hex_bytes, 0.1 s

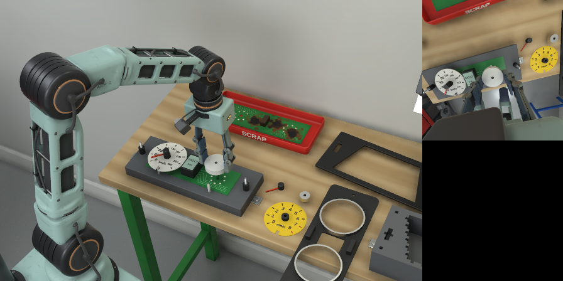R -90 1091 1034, 0 100 0, 87 0 -49, 54. Base. Camera 1163, -6 70 71, 100 9 0

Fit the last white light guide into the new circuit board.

800801826800800800AAF800800800
